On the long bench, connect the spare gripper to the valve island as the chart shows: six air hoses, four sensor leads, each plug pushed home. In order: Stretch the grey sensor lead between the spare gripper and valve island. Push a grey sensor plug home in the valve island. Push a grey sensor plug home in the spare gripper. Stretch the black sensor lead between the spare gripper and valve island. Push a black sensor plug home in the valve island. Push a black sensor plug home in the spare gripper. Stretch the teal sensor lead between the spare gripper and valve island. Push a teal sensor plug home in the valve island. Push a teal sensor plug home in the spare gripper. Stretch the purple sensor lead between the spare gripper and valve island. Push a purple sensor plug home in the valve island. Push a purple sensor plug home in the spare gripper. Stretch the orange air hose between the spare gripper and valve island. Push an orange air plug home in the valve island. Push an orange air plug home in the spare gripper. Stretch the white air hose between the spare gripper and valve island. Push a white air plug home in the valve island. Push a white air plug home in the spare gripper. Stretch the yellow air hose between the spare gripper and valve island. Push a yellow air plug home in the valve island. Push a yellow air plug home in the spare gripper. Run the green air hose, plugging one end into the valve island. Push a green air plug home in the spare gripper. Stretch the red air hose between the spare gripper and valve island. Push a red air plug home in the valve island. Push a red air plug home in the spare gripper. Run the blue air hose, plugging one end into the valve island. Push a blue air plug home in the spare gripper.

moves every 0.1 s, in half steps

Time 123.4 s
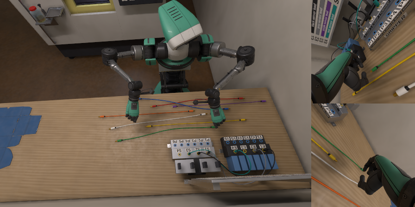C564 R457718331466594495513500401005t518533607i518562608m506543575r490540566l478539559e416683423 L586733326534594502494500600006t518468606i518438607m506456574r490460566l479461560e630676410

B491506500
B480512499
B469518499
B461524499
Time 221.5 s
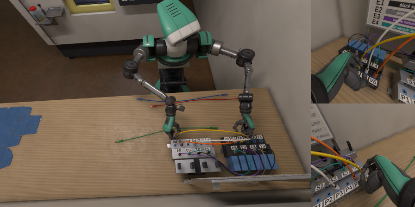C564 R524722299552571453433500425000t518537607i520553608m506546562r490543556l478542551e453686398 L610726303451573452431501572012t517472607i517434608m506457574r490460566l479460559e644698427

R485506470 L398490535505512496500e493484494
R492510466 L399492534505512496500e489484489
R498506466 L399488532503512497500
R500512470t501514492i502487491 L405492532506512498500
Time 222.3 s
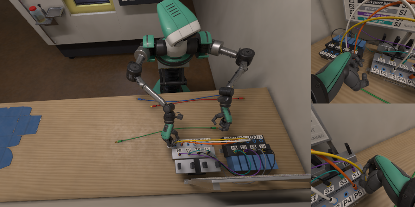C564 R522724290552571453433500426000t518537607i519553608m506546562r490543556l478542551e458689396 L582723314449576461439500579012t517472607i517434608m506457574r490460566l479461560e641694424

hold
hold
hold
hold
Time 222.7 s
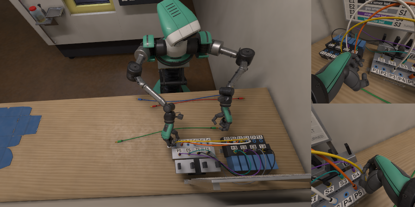C564 R522724290552571452432500426000t518537607i519553608m506546562r490543556l478542551e458689396 L582723314449576461439500579012t517472607i517434608m506457574r490460566l479461560e641694424

hold
R503508497
R506516493
R506520493
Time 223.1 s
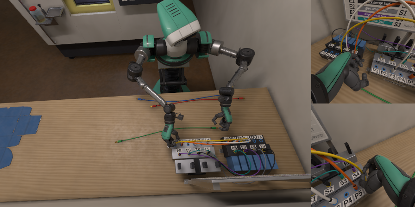C564 R523726289552571452432500426000t518537607i519553608m506546562r490543556l478542551e459690395 L582723314449576461439500579012t517472607i517434608m506457574r490460566l479461560e641694424

R501518497
R500516500
R499514503
R501510502
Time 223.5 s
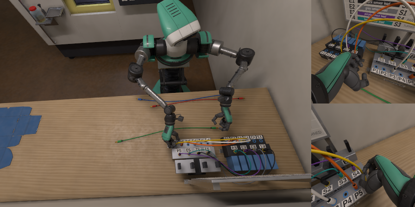C564 R523729289552571452432500426000t518537607i519553608m506546562r490543556l478542551e460692395 L582723314449576461439500579012t517472607i517434608m506457574r490460566l479461560e641694424

Rt501514492i503487492
Rt501516490i503485490
Rt502518489i504484489 L499500498
Rt502520487i504482487
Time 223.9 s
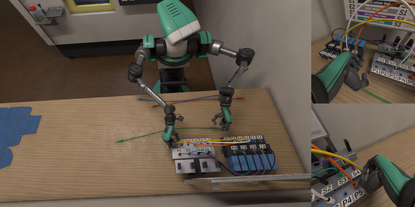C564 R523729289552571452432500426000t518537606i519553608m506546562r490543556l478542551e460692395 L582723314449576461439500579012t517472607i517434608m506457574r490460566l479461560e641694424

R500508500t503523485i505480484
R499514503
R502520504
R503522501
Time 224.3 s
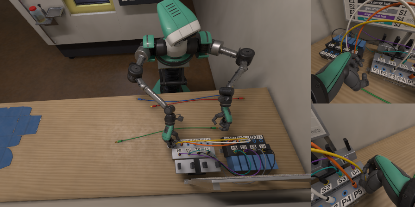C564 R523730289552571452432500427000t518537606i519553608m506546562r490543556l478542551e459692395 L582723314449576461439500579012t517472607i517434608m506457574r490460566l479461560e641694424

R502524499
R503528497
R503532497
R503536497i505480485
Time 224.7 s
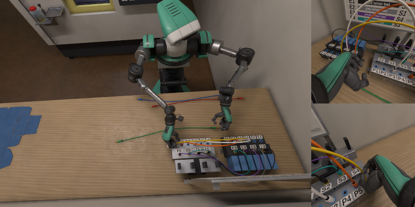C564 R524732289552570452432499426000t518537606i519553607m506546562r490543556l478542551e460693395 L582723314449576461439500579012t517472607i517434608m506457574r490460566l479461560e641694424

R503538497
hold
hold
hold
R501516497 L512498508503506492500t500496500i500504500
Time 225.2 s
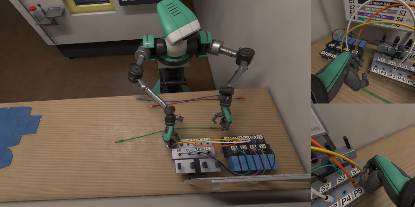C564 R524732289552570451432499426000t519537605i519553607m506546562r490543556l478542551e460694395 L582723315449577461439500580011t517472607i517434608m506457574r490460566l479461560e641694423

R499506498t502522487i504480486 L525494522507510482500t501495498i501505498m500500499r500500499l500499499
R499504498t501515491i503487491m500499503r500499502l500499501 L531492528508512479500t500499500i500502500m500499500l500499500
Rt500502498i500501498r500497504l501498505 L530492531508512479500t500499499i500503499
Rt499492501i498512500m500498509r500499506 L530494529508514479500t500493497i501508496m500500498r500499498l501500498
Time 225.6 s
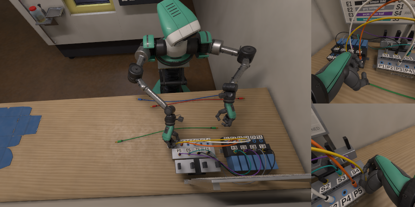C564 R524732289552571452432500426000t518537605i519554606m506544565r490541559l478540554e459693395 L589722321458585469447504584006t517468606i518438607m506456574r490460566l478460560e644693428

Rt499490502i498513501m500499505r500499504 L530496529508514477500t500499500i500501500m500500501r500500501l501501500
Rt499489503i498512502l500500502 L528498529508514477500t501497499i501504499m500500499r500500499l500500499
R499496503t499496500i499504500m500500502r500500502l500500502 L526498530508512479500t500503502i499496502m500500502r500500501l500500501
R484478518t500500499m500500504r500500502 L526500530508512479500
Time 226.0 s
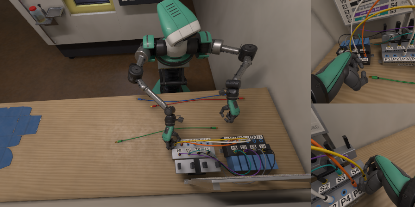C564 R523733289552571452432500426013t517527607i517567608m506543571r490541563l478540557e459693395 L595722327469592477456507589003t518466605i518440607m506457574r490460565l479461559e646692432

R465460535501498502500t500504499i500497500r500499504l501499503 L525502528508512479500r500500501
R444454552503492512500t500505500i500495500 L523504527508512477500i500499501e505492517
R430458565506484519500t500502499i500499499e417460544 L523506527508512477500e504490516
R418466578510478528500t501507497i501493497m500500499r500500498l500500499 L522506526508514479500
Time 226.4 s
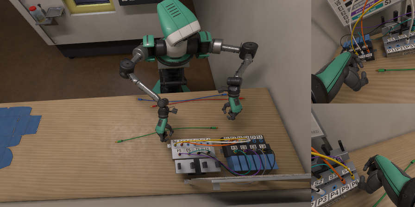C564 R511724300548576457438496422007t517531606i518564607m507543574r490540566l479539560e446687400 L600723333483597484465509593005t518467606i518438608m506457574r490460566l479461559e648691435

R411472586510474535500t500501500i500498500m500500501r501500500l500501500 L522508526510514478500
R410480584512472538500t501502499i501495499m500500499r500500499l500500499 L522510526508512479500
R411486577515470539500t500497502i500501502m500500501r500500501l500500501 L521510524508512477500
R416494564515470539500t500499501 L520512522508512477500
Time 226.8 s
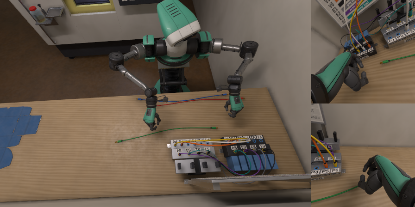C564 R493721317533590471456488411004t518533606i518560607m507543574r490540565l478539559e429683413 L606725338497599490475509596005t518467606i518438608m506457574r490460566l479461559e649691437

R420502552514468542500 L518514523508514479500
R424514537514468544500 L518516523508514479500
R429520526514468544500e475502528 L520518522508512479500
R432524518514468544500e484498520 L518518523508512477500
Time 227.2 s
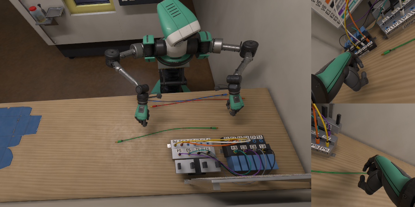C564 R477724325509598484481486403004t518533606i518561608m507543574r490540566l478539560e421684421 L610728342511599495485506599005t518467606i518438608m506457574r490460566l479461559e650692439

R432528514514466544500 L518518523508512477500
R433528511514466544500 L518516523508512479500
R434530513514468544500 L518518523508512479500
R434530513513468545500 L518516523508514479500
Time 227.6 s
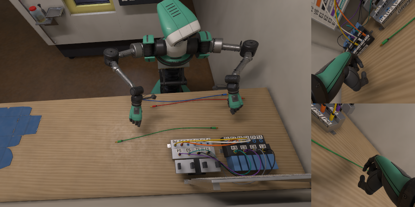C564 R462730328481598493507494400004t518533606i518561608m507543574r490540566l478539560e418684424 L615732347527596499495503600005t518467606i518438608m506457574r490460566l479461559e652693441

R440528512511470541500 L518516521507512480500
R460518508507480527500 L513508514505508487500
hold
R498500501
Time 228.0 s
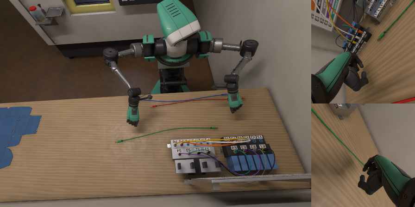C564 R455733329466594493519500402004t518533606i518561608m507543574r490540566l478539560e417686426 L617733350534594500500500600005t518467606i518438608m506457574r490460566l479461559e652694443

L500500500
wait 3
R501498502
L500500500
hold
hold
B501496500
B504485500
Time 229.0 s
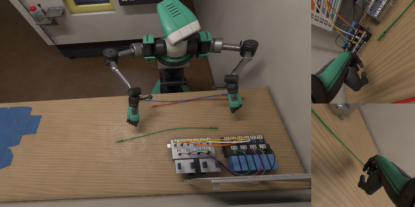C564 R455733329466594493519500402004t518533606i518561608m507543574r490540566l478539560e416686426 L617733349534594500500500600005t518467606i518438608m506457574r490460566l479461559e652694443

B508469499
B511456499
B513449498
B513450498
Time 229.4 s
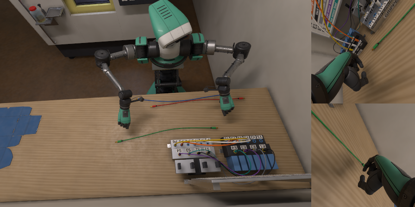C564 R438733324466594493519500402004t518533606i518561608m507543574r490540566l478539560e401686421 L600733344534594500500500600005t518467606i518438608m506457574r490460566l479461559e636694438

B511457499
B507471500
B503487500
hold
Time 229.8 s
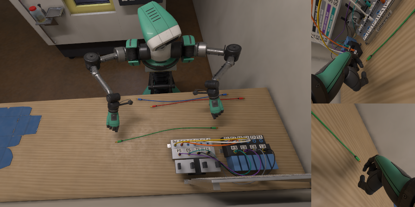C564 R424734321467594494519500402004t518533606i518561608m507543574r490540566l478539560e388686418 L587733340534594500500500600005t518467606i518438608m506457574r490460566l479461559e624694434

hold
hold
hold
hold
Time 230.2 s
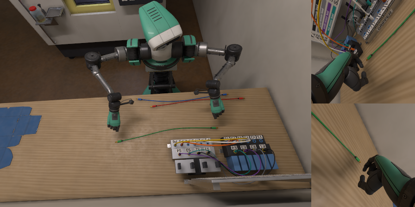C564 R425733321466594493519500402004t518533606i518561608m507543574r490540566l478539560e388686418 L588733341534594500500500600005t518467606i518438608m506457574r490460566l479461559e624694434

hold
hold
R504508459 L505510461
R504520418 L507520419
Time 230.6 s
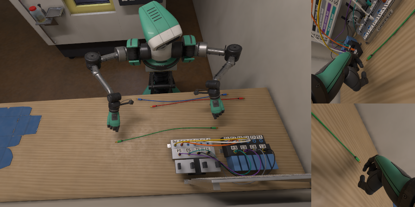C564 R426733319466594493519500402005t518533606i518561608m507543574r490540566l478539560e389686416 L588733338534594500500500600005t518467606i518438608m506457574r490460566l479461559e623693432

R505530394 L507528393
R504528398 L507526399499500498500
R506516437 L504514438e470492456
R503502477
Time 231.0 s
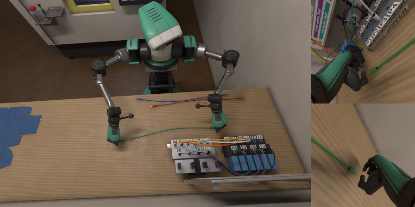C564 R427739300467594495519501402005t518533606i518561608m507543574r490540566l478539560e401687403 L589739319534594501500499600005t518467606i518438608m506457574r490460566l479461559e615692419

L501494502
hold
hold
hold
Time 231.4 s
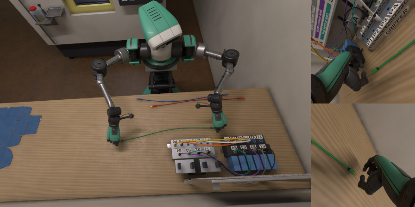C564 R427738300466594493519500402005t518533606i518561608m507543574r490540566l478539560e401687403 L589738320534594500500500600005t518467606i518438608m506457574r490460566l479461559e615692419

R499500498 L499502498
R497500499 L499500498
hold
hold
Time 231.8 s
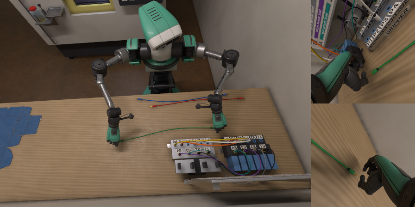C564 R426739299467594493519500402005t518533606i518561608m507543574r490540566l478539560e401687403 L589739319534594500500500600005t518467606i518438608m506457574r490460566l479461559e615692419

L500500500
hold
R504500500501500506500 L498502501500500496500
R515504500497498519500 L490506502500500485500
R524508501494498531500 L483510501499502477500
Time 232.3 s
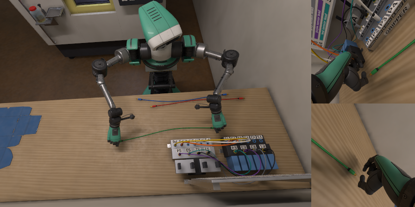C564 R427739299461592493519500402005t518533606i518561608m507543574r490540566l478539560e402686402 L588739319538592500500500600005t518467606i518438608m506457574r490460566l479461559e614692418

R529512501492498536500 L481512502499502472500
R529510501492498536500 L481514502501502471500
R529510501493498535500e539488479 L481514502501502471500
R529510501493498535500e543486479 L481514502499502472500
